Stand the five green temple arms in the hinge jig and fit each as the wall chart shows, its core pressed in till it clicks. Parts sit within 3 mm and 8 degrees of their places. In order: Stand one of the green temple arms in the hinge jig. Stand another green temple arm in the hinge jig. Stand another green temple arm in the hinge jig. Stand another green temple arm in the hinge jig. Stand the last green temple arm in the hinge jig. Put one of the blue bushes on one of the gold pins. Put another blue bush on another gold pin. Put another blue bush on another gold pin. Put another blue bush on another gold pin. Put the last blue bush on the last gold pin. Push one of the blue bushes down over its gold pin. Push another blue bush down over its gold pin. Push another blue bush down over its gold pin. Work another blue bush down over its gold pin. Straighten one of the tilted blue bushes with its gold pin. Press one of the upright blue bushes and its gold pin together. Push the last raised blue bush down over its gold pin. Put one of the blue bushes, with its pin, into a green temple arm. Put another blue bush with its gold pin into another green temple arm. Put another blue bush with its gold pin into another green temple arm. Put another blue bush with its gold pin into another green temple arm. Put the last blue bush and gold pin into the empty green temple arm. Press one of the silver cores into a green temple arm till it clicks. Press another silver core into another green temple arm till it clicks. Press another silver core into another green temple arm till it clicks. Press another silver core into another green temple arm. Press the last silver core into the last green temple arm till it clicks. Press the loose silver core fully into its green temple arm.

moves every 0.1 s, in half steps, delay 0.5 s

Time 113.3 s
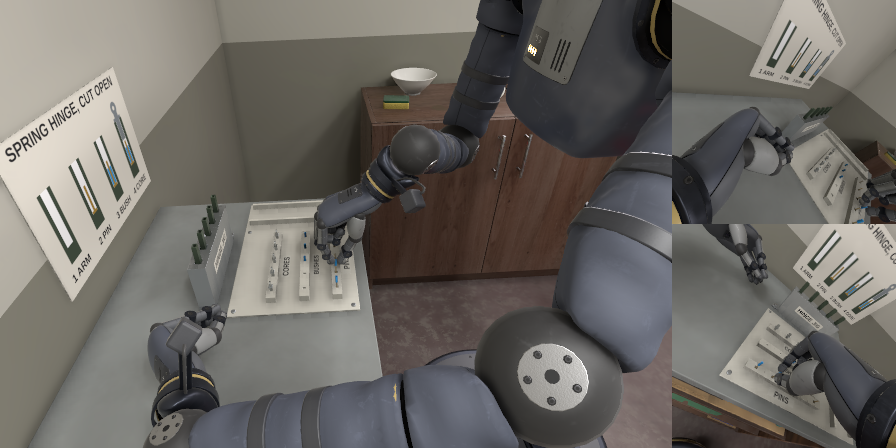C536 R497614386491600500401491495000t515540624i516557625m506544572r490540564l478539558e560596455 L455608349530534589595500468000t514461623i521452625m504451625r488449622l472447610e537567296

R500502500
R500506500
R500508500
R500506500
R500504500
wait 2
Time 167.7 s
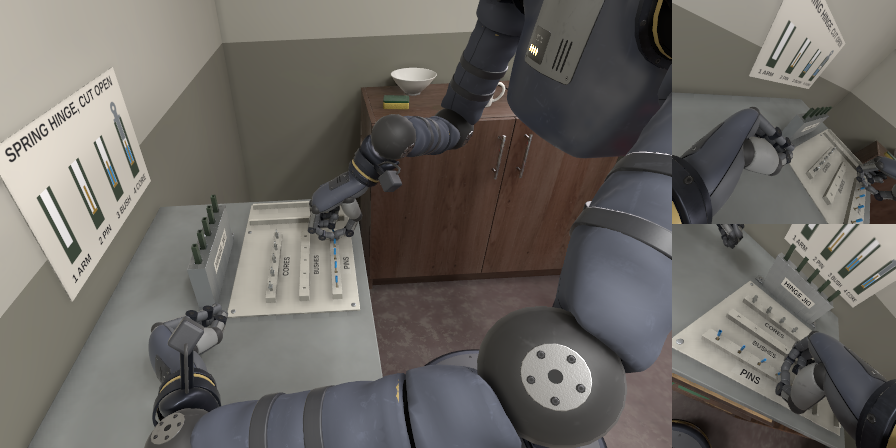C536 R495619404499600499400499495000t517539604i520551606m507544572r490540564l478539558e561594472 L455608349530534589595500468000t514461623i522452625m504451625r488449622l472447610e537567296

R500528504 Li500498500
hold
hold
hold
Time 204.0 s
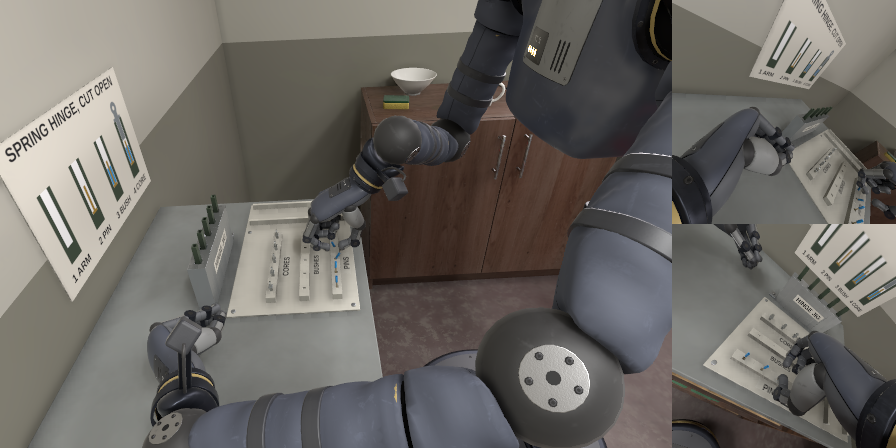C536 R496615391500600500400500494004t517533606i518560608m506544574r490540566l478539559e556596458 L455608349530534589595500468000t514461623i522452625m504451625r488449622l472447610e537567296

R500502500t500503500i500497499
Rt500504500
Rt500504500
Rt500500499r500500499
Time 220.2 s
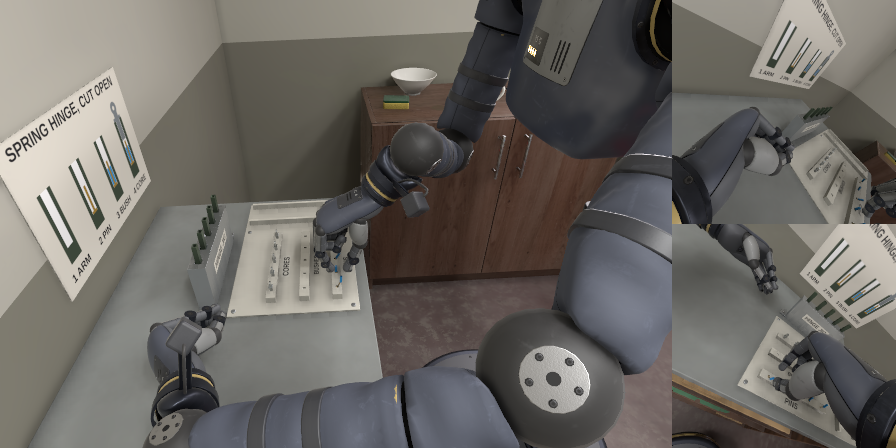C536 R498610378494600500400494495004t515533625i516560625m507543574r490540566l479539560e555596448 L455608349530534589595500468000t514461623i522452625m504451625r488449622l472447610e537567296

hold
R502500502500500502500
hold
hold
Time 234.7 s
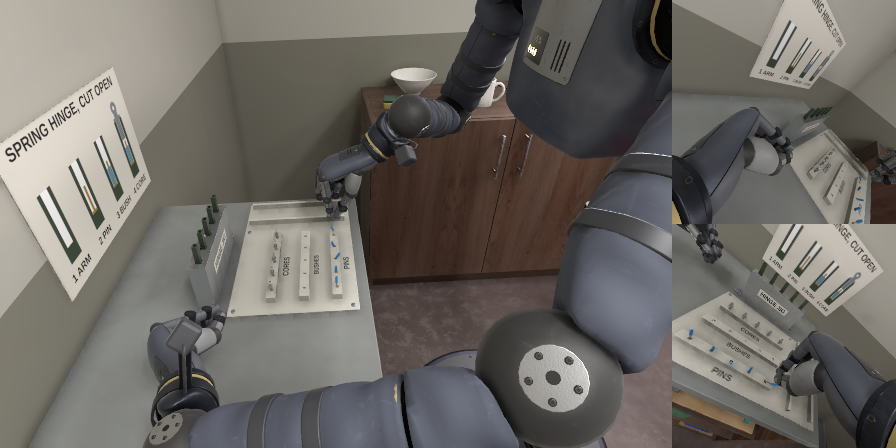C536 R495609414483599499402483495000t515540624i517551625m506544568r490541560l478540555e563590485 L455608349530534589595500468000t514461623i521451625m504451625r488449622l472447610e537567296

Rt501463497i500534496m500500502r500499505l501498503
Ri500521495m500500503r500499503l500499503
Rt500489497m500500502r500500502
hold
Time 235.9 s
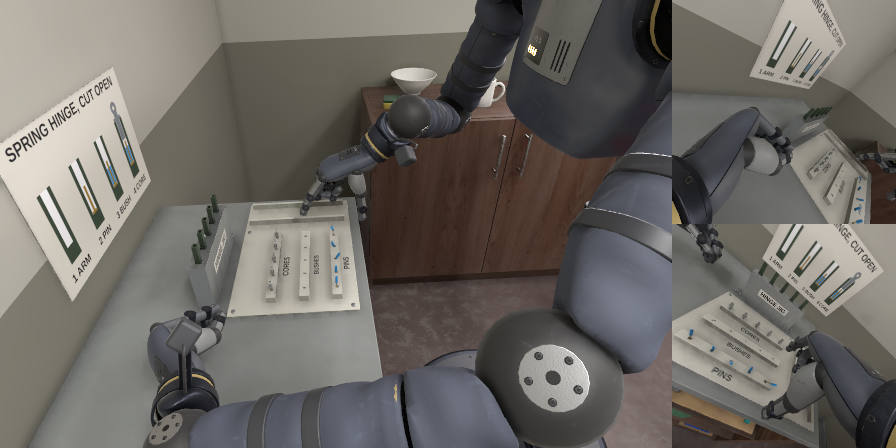C536 R495609414483599499402483495053t515499624i515591625m506544574r490540566l479539560e563590485 L455608349530534589595500468000t514461623i521451625m504451625r488449622l472447610e537567296

R500504502496498498500t501510498i502488500
R500504502496498496500t502511499i502488500
R500504504496500496500i501494499 Li501498500
R500504504496500496500i500496499
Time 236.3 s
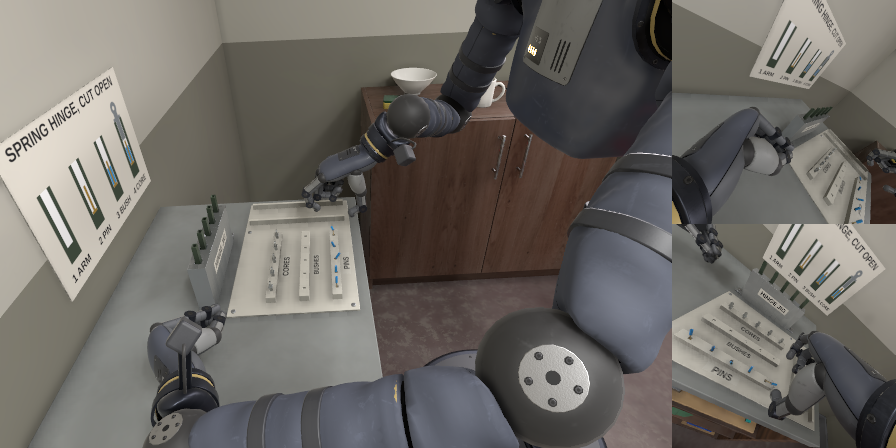C536 R495609414484599498401484495029t516516609i516576608m506544574r490540566l479539560e563589485 L455608349530534589595500468000t514461623i521451625m504451625r488449622l472447610e537567296

R500504502496500496500t500502500i500499500
R500506504494500494500t499500498i501492497m500500499r500500499l500500499 Li500498500
R498506504494500494500t500499500i500499500m500500499r499500500l500499500
R498506504494500494500t500504499i500497499
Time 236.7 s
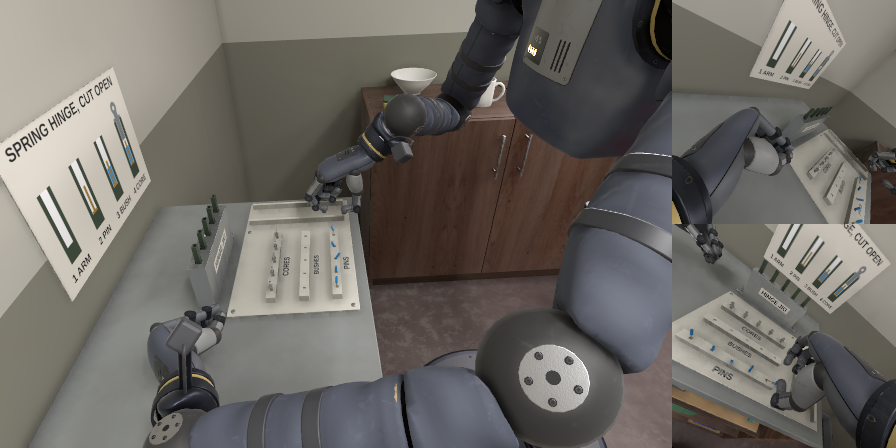C536 R495610414487599494401486495010t518528607i518563608m506544574r490540566l479539560e563589487 L455608349530534589595500468000t514461623i521452625m504451625r488449622l472447610e537567296

R498506504494498494500t502513495i502491495m500500498r500501498l500500498
R500508506494498494500t500501499i500501500m500500501r500501500l501500500
R500506504494500496500t500498502i499506503r500500501e499492514
R500506504494500496500t499495503l500500501
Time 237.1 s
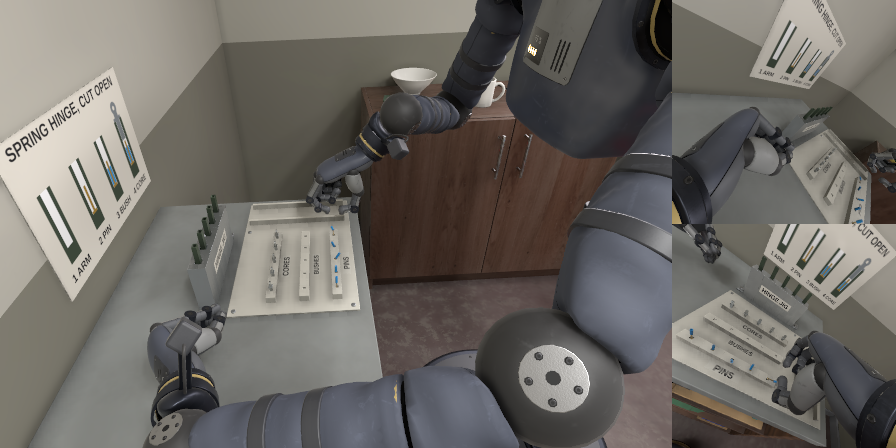C536 R495612415490599490401490495006t517530606i519558606m506544574r490540566l479539559e564588488 L455608349530534589595500468000t514461623i521452625m504451625r488449622l472447610e537567296

R498506504494500494500
R498506504496500494500
R498504504496500496500
R500504504496500496500
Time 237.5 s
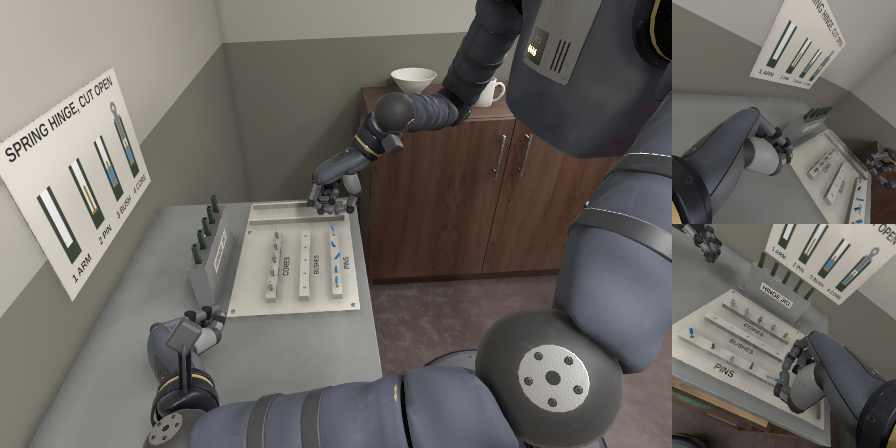C536 R495613416494599485400493495001t518534605i519558606m506543574r490540566l479539559e564587491 L455608349530534589595500468000t514461623i521452625m504451625r488449622l472447610e537567296

R500504502496500496500
R500504502496498498500
R500504502498498498500
R500502502498500498500
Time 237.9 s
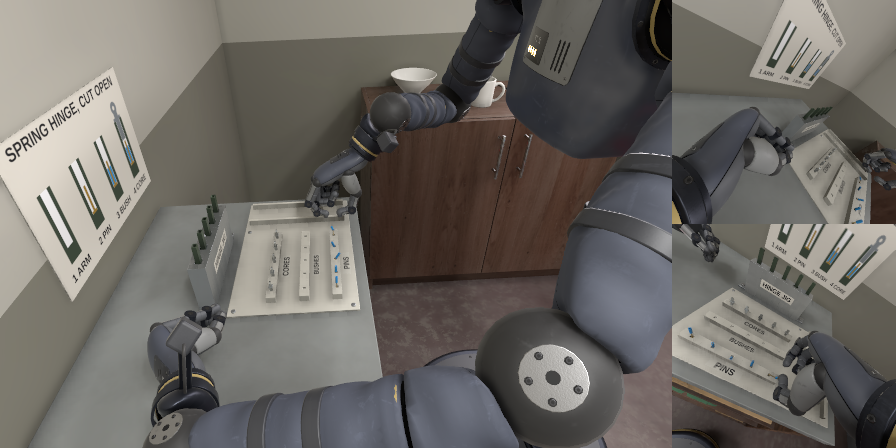C536 R495614416498598481400497495005t518533606i518561608m506544574r490540566l478539559e564586493 L455608349530534589595500468000t514461623i521452625m504451625r488449622l472447610e537567296

hold
R500502502498500498500
hold
hold
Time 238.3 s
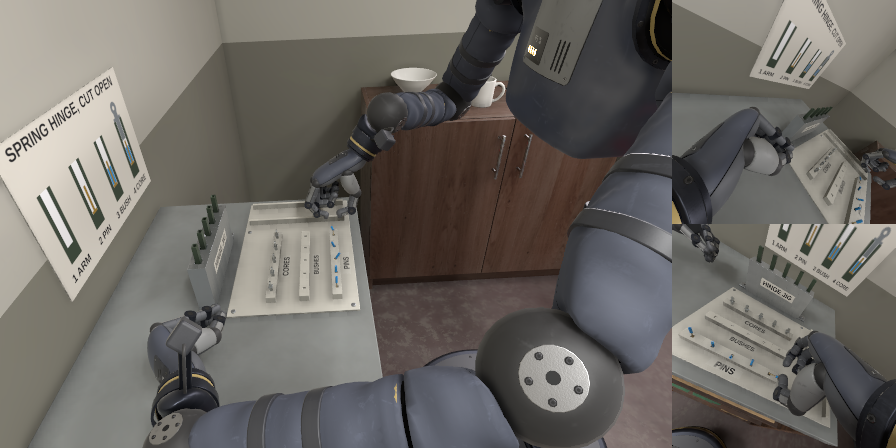C536 R495615417500598479400499494005t518533606i518561608m506544574r490540566l478539559e565585494 L455608349530534589595500468000t514461623i521452625m504451625r488449622l472447610e537567296

hold
hold
hold
hold
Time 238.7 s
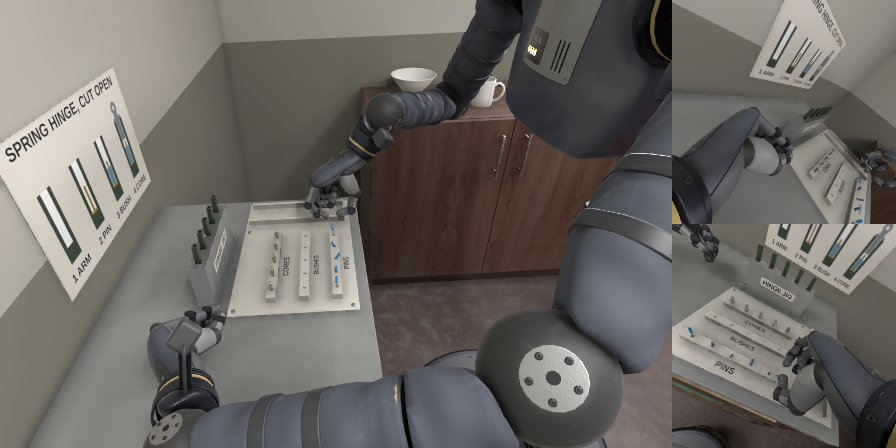C536 R495616417501597477400500494005t518533606i518561608m506544574r490540566l478539559e565585495 L455608349530534589595500468000t514461623i521452625m504451625r488449622l472447610e537567296

hold
R498504500500494500500t500502500i500497499
R498508500500486500500t501509496i501491495m500500498r500500498l501500498
R498514500500476500500t500503499i500497499m500500499r500500499l501500500
R498518498500470500500t501509496i502492496m500500498r500500498l500501499
R496518500498474500500t500497501i500500501m500500501r500500501l500500501
R498516500498480500500t501504498i501494498m500500499r500500499l500500499
R500514500t499496503i498505503m500500502r500500501l500500501 Li501497500
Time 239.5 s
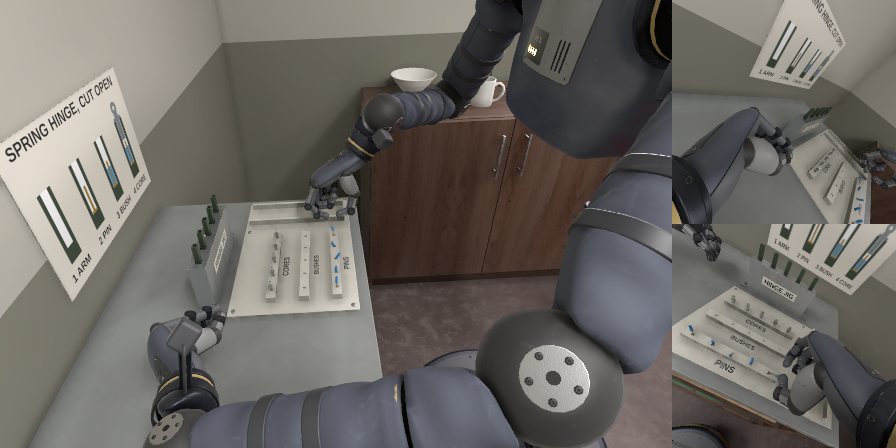C536 R495617417503597478401500489000t518536605i519558606m506543574r490540566l479539559e564584496 L455608349530534589595500468000t514461623i521452625m504451625r488449622l472447610e537567296

R500512500500496500500i499505503r500500501
R500510500
R500508500
Rt500499500
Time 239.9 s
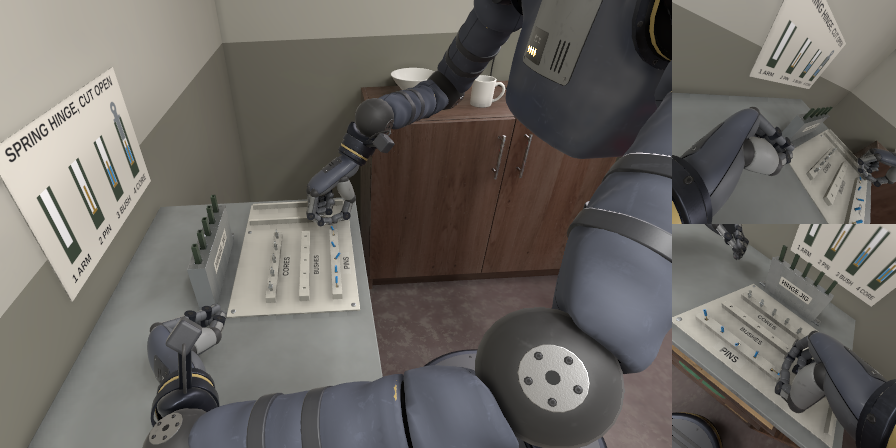C536 R494621417507597478405500469000t518540604i520552605m506543573r490540565l479539558e561580501 L455608349530534589595500468000t514461623i521452625m504451625r488449622l472447610e537567296

R502502500
hold
hold
R500502500
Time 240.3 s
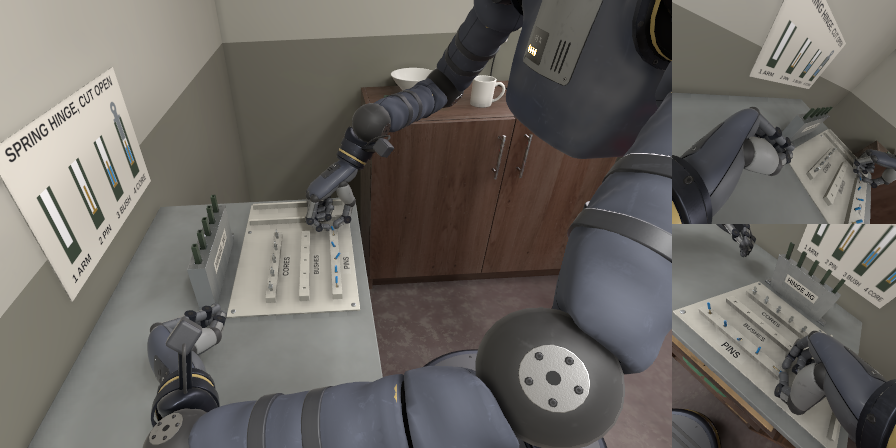C536 R494623417507597478405500468000t517536606i519558608m506543575r490540566l478539559e561580501 L455608349530534589595500468000t514461623i522452625m504451625r488449622l472447610e537567296

Li500498500
Ri499500500
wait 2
Rt500504500i500495500
hold
Ri501495500
Rt500503500i500496500
Rt500500499i500499499m500500499
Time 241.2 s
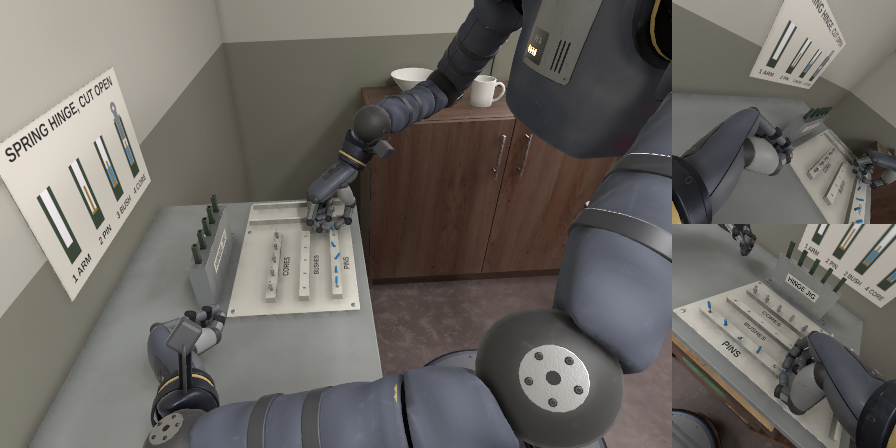C536 R494623417507597478405500469000t517536606i518558608m506543575r490540566l478539559e562580501 L455608349530534589595500468000t514461623i522452625m504451625r488449622l472447610e537567296

Rt500501498i500498498m500500497r500500497l501500498
hold
Rt501503499i501497499m500500497r500500497l501500497
Rm500500497r500500497
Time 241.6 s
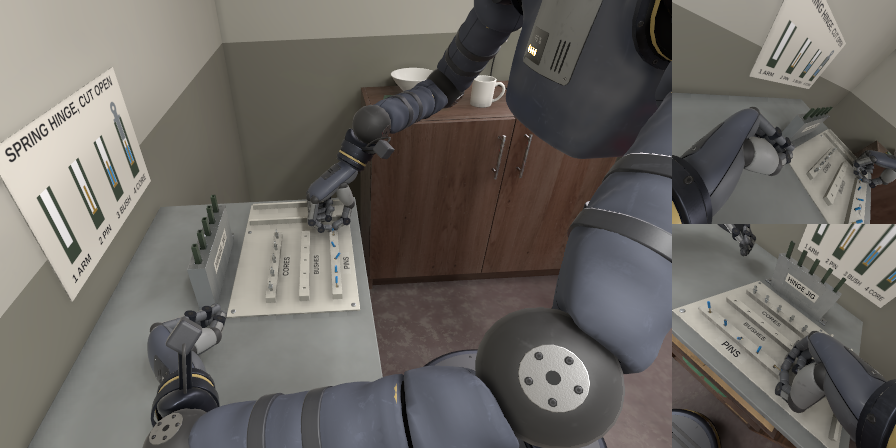C536 R494623417507597478405500469000t517539606i519553608m506543574r490540566l478539559e562580501 L455608349530534589595500468000t514461623i522452625m504451625r488449622l472447610e537567296

Rm500500497r500500497l500500498
Rt500503499m500500497r500501498l500501498
hold
R500500500502500500500
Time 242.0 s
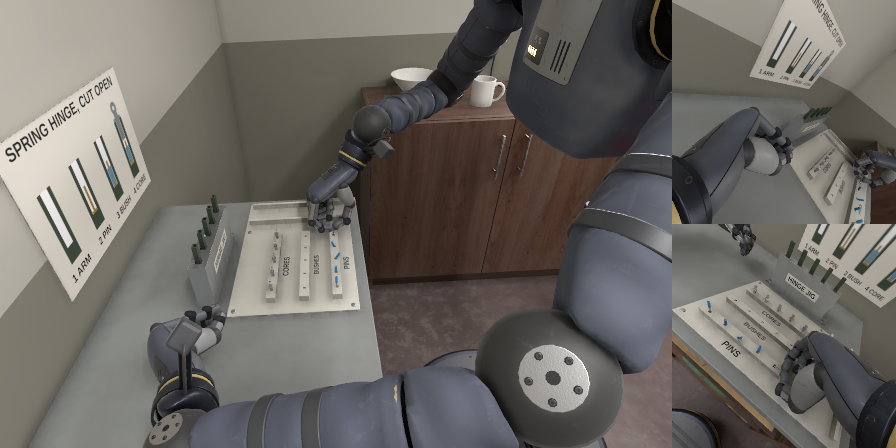C536 R494623417507597478405500469000t518539606i519553607m506543571r490540563l479539557e562580501 L455608349530534589595500468000t514461623i522452625m504451625r488449622l472447610e537567296

R500500500508500502500m500501499r500501499l500500499
R500498498514500507500t500502499i500498499
R502496498519498513500
R502496496521498517500m500500501l500500501
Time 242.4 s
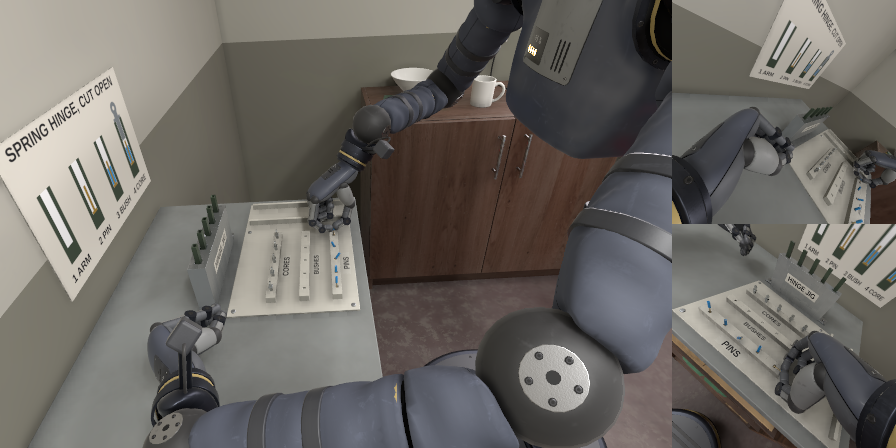C536 R494623417507597479405500469000t518539606i520553608m506544567r490541560l479540554e562580501 L455608349530534589595500468000t514461623i522452625m504451625r488449622l472447610e537567296

R502496496521496519500r500500501
R502496498521494521500
R502496498521494523500
R502496498519494523500
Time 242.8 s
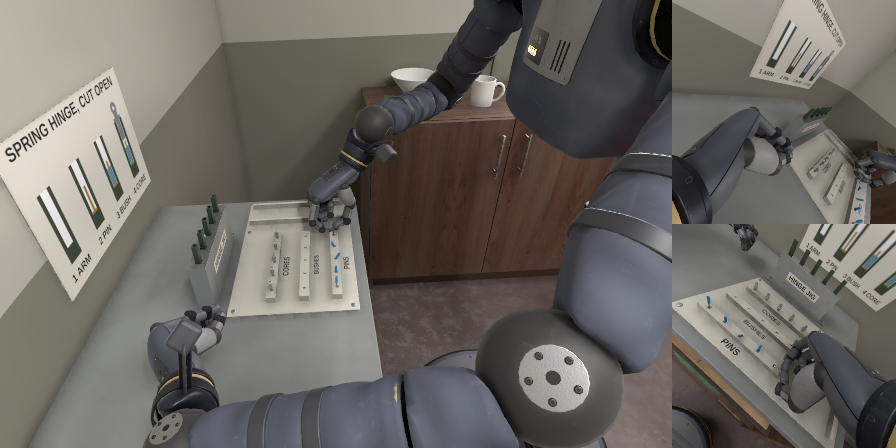C536 R494623417502599488405498468000t518539606i519553608m506544567r490541560l478540554e561581498 L455608349530534589595500468000t514461623i522452625m504451625r488449622l472447610e537567296

R502498496515490523500
R502498496513488525500
R502498500513488525500
R502498500511488525500
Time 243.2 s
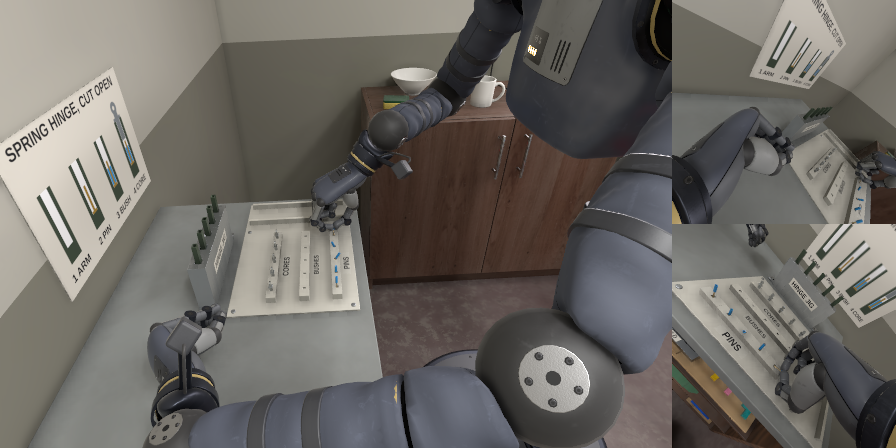C536 R494622417486599504408489464000t518539606i519553608m506544568r490541560l478540555e562584495 L455608349530534589595500468000t514461623i522452625m504451625r488449622l472447610e537567296

R502500498509488526500e511494511
R504500498509486524500
R502500500511486523500
R502500500511486523500
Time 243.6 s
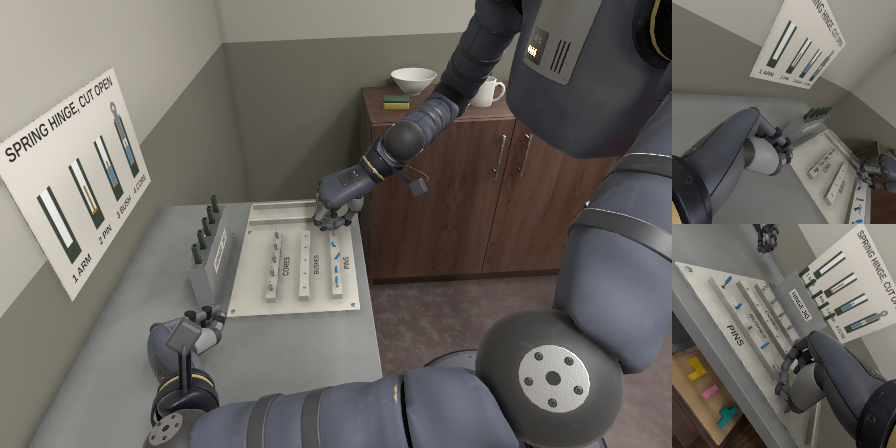C536 R493621417468594513414477454000t518539606i519553608m506544568r490541560l478540555e565585495 L455608349530534589595500468000t514461623i522452625m504451625r488449622l472447610e537567296

R502500498509484524500
R502500498511484523500
R502500498513484523500
R502498498511482521500
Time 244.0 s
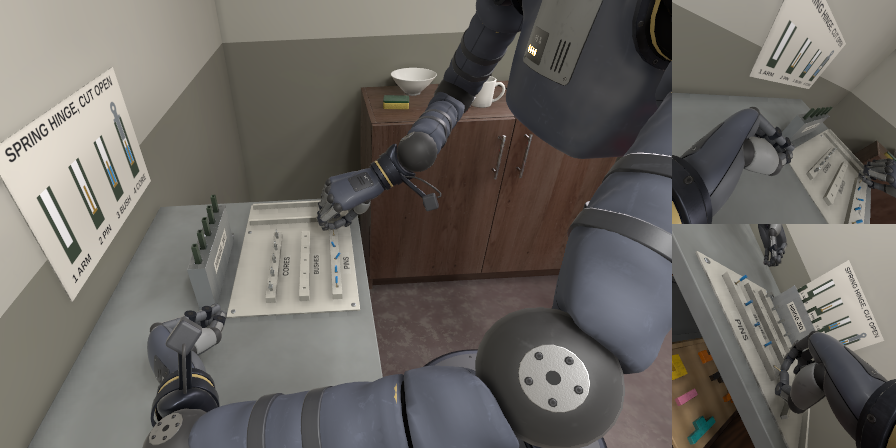C536 R493621417449585516425466444000t518539606i519553608m506544568r490541560l478540555e568583497 L455608349530534589595500468000t514461623i522452625m504451625r488449622l472447610e537567296

R502500500511482519500
R502500500513482521500
R502500498513482521500
R502500498513482519500
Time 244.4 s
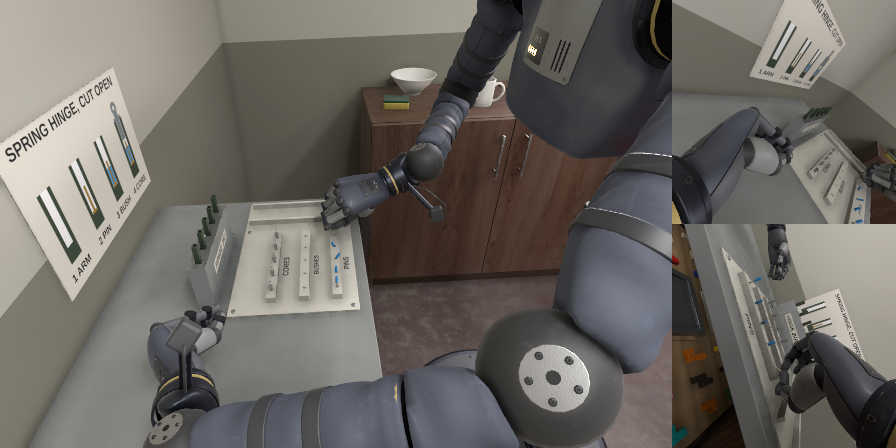C536 R493620416433573516439459432000t518539606i519553608m506544568r490541560l478540555e570582499 L455608349530534589595500468000t514461623i522452625m504451625r488449622l472447610e537567296

R502500498513480517500
R500500500513480517500
R500500500515480517500
R502500498515482515500
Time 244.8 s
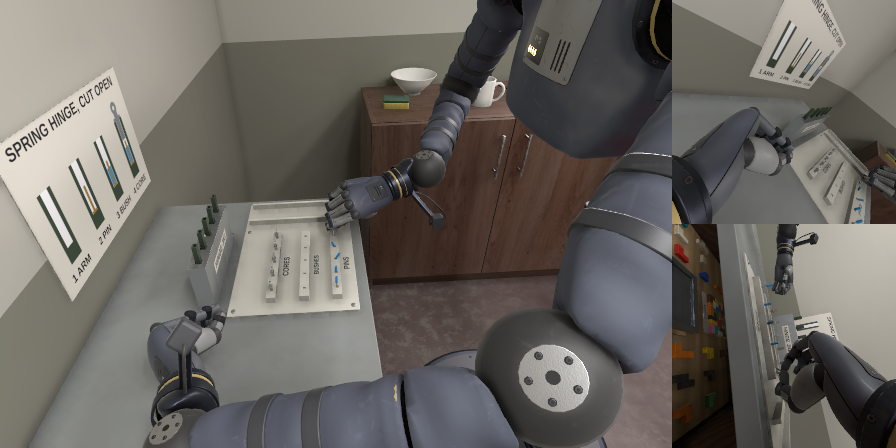C536 R493619416421560512456458421000t518539606i519553608m506544568r490541560l478540555e571580502 L455608349530534589595500468000t514461623i522452625m504451625r488449622l472447610e537567296

R502500498513486511500
R500500498508490508500
hold
hold
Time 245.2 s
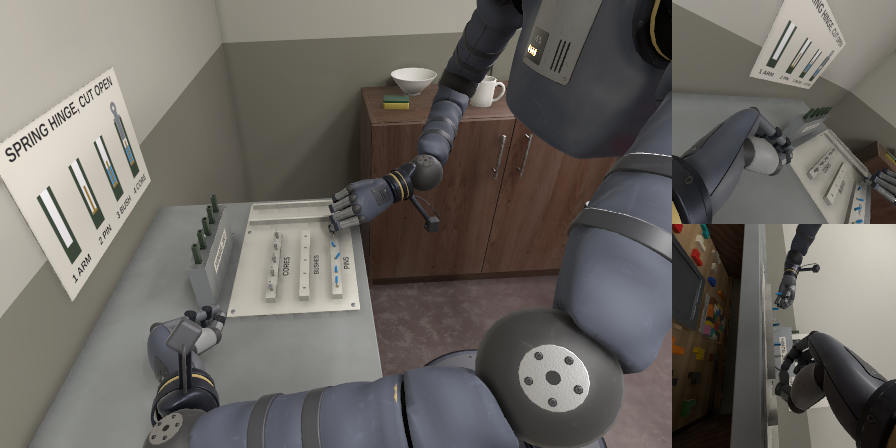C536 R493619415411546504477463410000t518539606i519553608m506544568r490541560l478540555e570577505 L455608349530534589595500468000t514461623i522452625m504451625r488449622l472447610e537567296

hold
hold
hold
R500498500504496504500
